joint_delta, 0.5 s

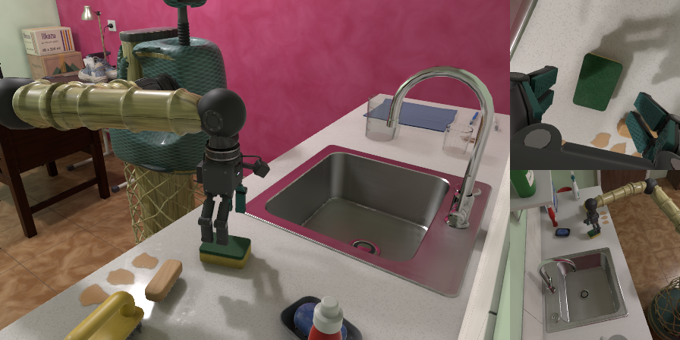R joints 134 68 52 93 105 93 -1, 707 -568 990, 0 0 -100, 35 -94 0, 103. Torso joints 503. Camera 1120 -1051 1429, -52 73 -45, 81 58 1

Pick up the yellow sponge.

R473510483516485458506451
